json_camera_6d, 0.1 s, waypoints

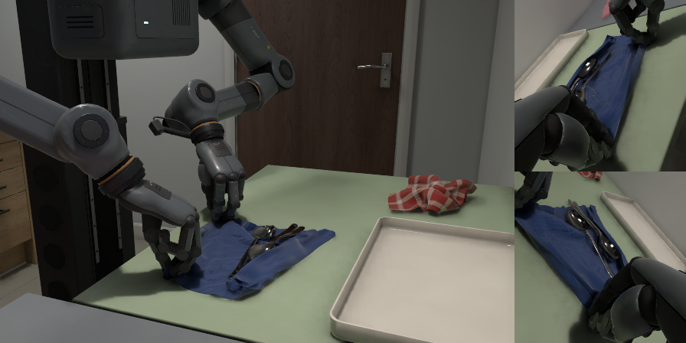R -126 134 710, -3 96 27, 99 0 10, 0, tips 17 42 123, 24 53 123, 6 54 125, -13 42 59. L -75 78 910, -3 96 27, -61 -23 76, 0, tips 16 -41 124, 24 -53 125, 6 -56 124, -13 -41 60. Base. Camera 333, 0 -97 -26
{"right": {"position": [-0.126, 0.134, 0.710], "rotation": [-0.100, -0.270, 0.958, 0.995, 0.002, 0.104], "gripper": 0.000, "thumb": [0.017, 0.042, 0.123], "index": [0.024, 0.053, 0.123], "middle": [0.006, 0.054, 0.125], "ring": [-0.013, 0.042, 0.059]}, "left": {"position": [-0.075, 0.078, 0.910], "rotation": [-0.794, 0.138, -0.591, -0.606, -0.231, 0.761], "gripper": 0.000, "thumb": [0.016, -0.041, 0.124], "index": [0.024, -0.053, 0.125], "middle": [0.006, -0.056, 0.124], "ring": [-0.013, -0.041, 0.060]}, "base": [0.000, 0.000, 0.000]}

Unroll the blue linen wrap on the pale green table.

{"right": {"position": [-0.126, 0.134, 0.710], "rotation": [-0.099, -0.277, 0.956, 0.995, 0.004, 0.104], "gripper": 0.028, "thumb": [0.017, 0.023, 0.123], "index": [0.026, 0.069, 0.124], "middle": [0.006, 0.070, 0.124], "ring": [-0.013, 0.041, 0.066]}, "left": {"position": [-0.075, 0.077, 0.910], "rotation": [-0.795, 0.138, -0.591, -0.606, -0.231, 0.761], "gripper": 0.028, "thumb": [0.017, -0.024, 0.124], "index": [0.026, -0.069, 0.125], "middle": [0.006, -0.068, 0.124], "ring": [-0.013, -0.041, 0.067]}, "base": [0.000, 0.000, -0.001]}
